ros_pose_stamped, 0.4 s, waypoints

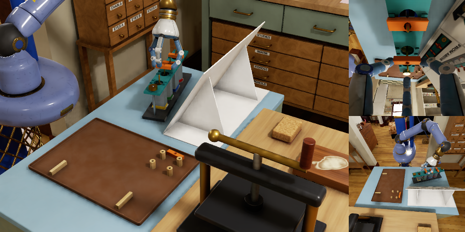R 458 287 958, 14 -46 -87, 95 -18 25, 56, tips 0 -39 147, 33 20 147, -26 15 145. Base. Camera 1264 -802 1660, -48 68 -56, 83 56 -3
pose: {position: {x: 0.4579, y: 0.2868, z: 0.9580}, orientation: {x: 0.762, y: 0.597, z: -0.090, w: 0.234}}
gripper: {position: 0.0556}
thumb: {thumb_x: 0.0000, thumb_y: -0.0387, thumb_z: 0.1468}
index: {index_x: 0.0330, index_y: 0.0200, index_z: 0.1470}
middle: {middle_x: -0.0260, middle_y: 0.0153, middle_z: 0.1452}
base: {forward: 0.0000, left: 0.0000, turn_left: 0.000}

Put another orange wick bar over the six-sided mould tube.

pose: {position: {x: 0.4579, y: 0.2868, z: 0.9480}, orientation: {x: 0.762, y: 0.597, z: -0.090, w: 0.233}}
gripper: {position: 0.0346}
thumb: {thumb_x: 0.0000, thumb_y: -0.0269, thumb_z: 0.1438}
index: {index_x: 0.0214, index_y: 0.0075, index_z: 0.1434}
middle: {middle_x: -0.0203, middle_y: 0.0122, middle_z: 0.1435}
base: {forward: 0.0000, left: 0.0001, turn_left: 0.001}
